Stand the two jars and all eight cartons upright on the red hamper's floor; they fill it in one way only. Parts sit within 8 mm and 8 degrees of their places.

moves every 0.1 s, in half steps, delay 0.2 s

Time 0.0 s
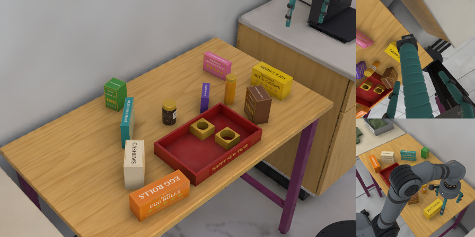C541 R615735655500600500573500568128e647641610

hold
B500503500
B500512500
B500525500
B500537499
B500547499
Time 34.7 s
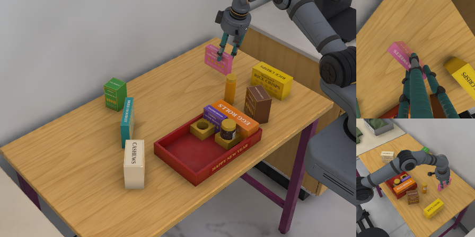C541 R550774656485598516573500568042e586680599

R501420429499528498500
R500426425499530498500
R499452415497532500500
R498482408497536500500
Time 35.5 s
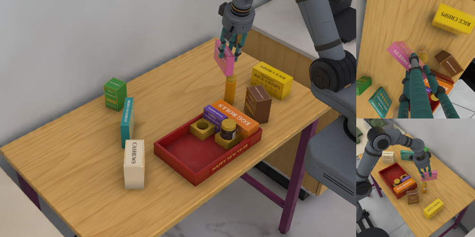C541 R550752621493598521596501527042e585648569

R498506408499538498500
R495508407499538498500
R495508407499538498500
R497508409499538498500
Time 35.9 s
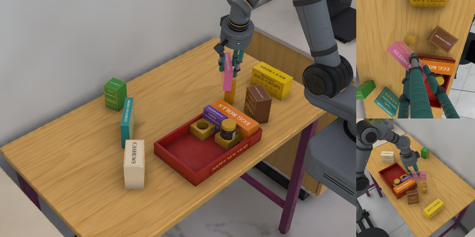C541 R549754601499598522600501498042e581643554

R497510409497538500500
R495510410497538500500
R496510412500538500500
R496510412500538500500
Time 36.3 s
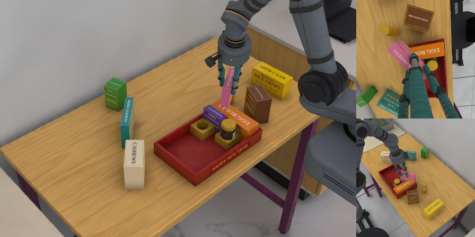C541 R548755583505598520596501473042e577641541

R496512412500536500500
R498512413499536498500
R497512422497534500500
R499512433498530501500
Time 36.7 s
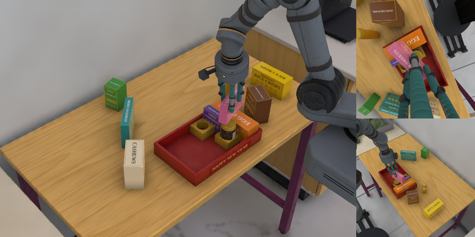C541 R547758561511598518583501445042e572640530

R499516449500522500500
R498518463500516500500
R499512480
hold
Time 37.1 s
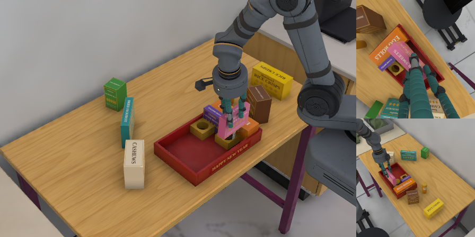C541 R547761549514598516571501430042e568641522

hold
hold
R498502501499502498500
R497508503499504496500
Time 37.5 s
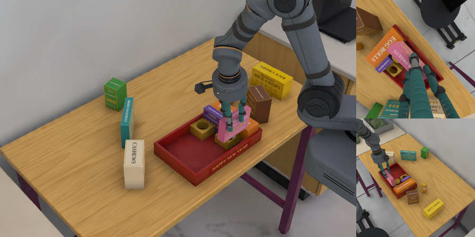C541 R547762547514598515569501427042e567641521

R497520503
R498530501500500500500
R502534499
R503534500
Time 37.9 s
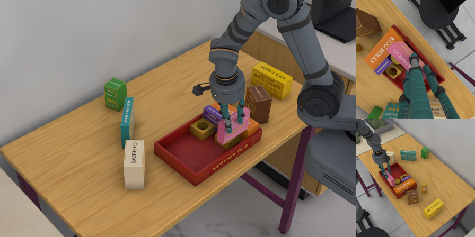C541 R546766547517598514567499426042e564643523

R501536502
R500534500
R502524499
R505516496
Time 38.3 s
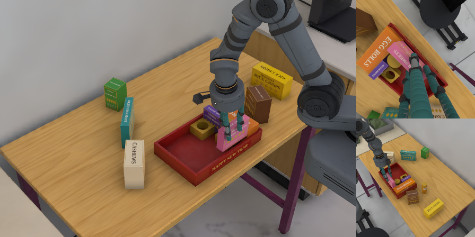C541 R547774547516598514568499426042e558647525

R503512497
R500512500
R498518501
R497524503
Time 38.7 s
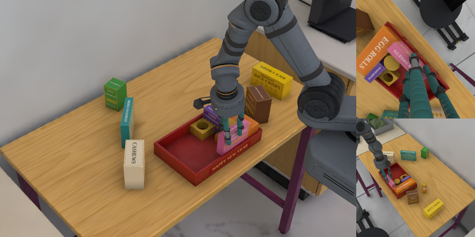C541 R547778547516598514568500427042e555650526

R498526501
R500524500
R500520500
R500514500
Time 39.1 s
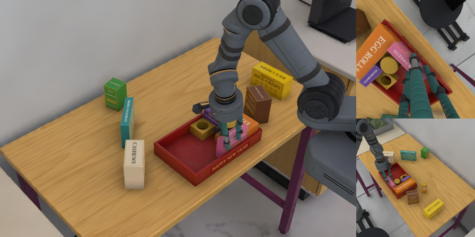C541 R547783547516598514568499426042e551654528

hold
R499502498
hold
hold
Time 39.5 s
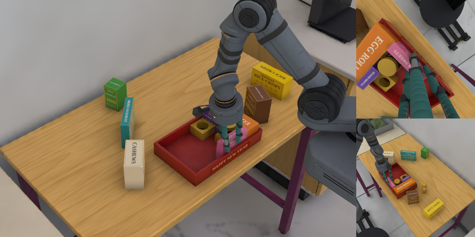C541 R547785547516598514568500426042e549656529

R500504500500500500518
hold
hold
hold
hold
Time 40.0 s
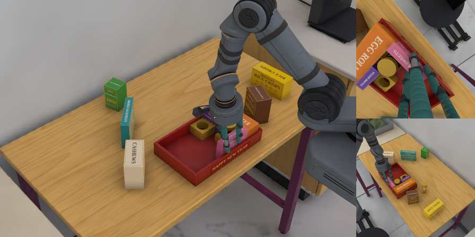C541 R547786547516598514568500426044e549656529

hold
hold
hold
R500468500
R502440506500498500540
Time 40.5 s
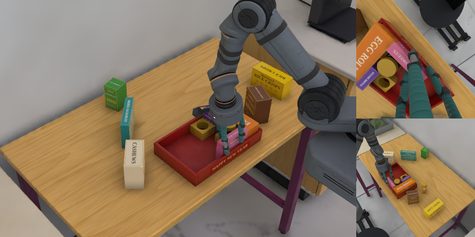C541 R547786547516598514568500426060e549657529

R516440526496486498540
R529456554493474498540
R536476571492468499539
R539490574490466498500
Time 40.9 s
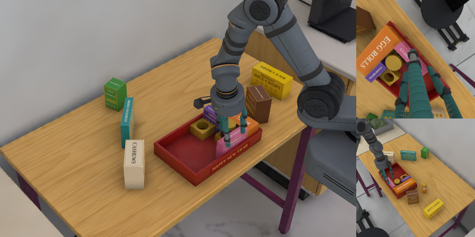C541 R548776549516598514571499429068e556649528

R540494573493466498500
R538494573493466498500
R538494573493466498500
R539494574494466500500
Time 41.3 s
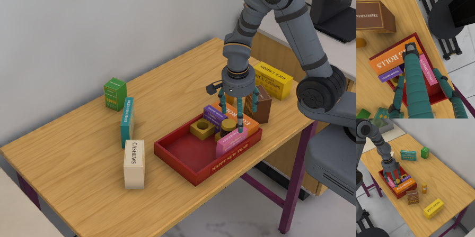C541 R555773563513598512584495447098e566646541

R539494574493464501500
R539494574493464501500
R539496574494464500500
R538496573496466501500
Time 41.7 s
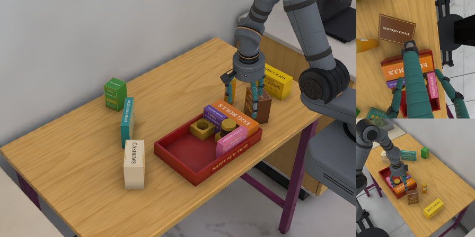C541 R565771581511599509596492474107e575646554

R538496573496466501500
R539496574496464501500
R539498574496464501500
R538500573496464501500
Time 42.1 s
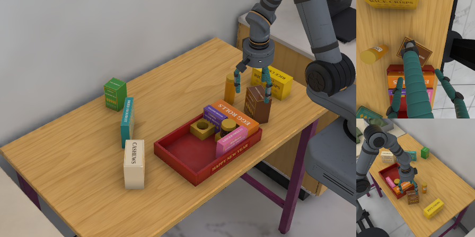C541 R573770597508599507600492501107e585647566

R538502573494466502500
R539502574495466504500
R539506574497464503500
R539510574497464503500
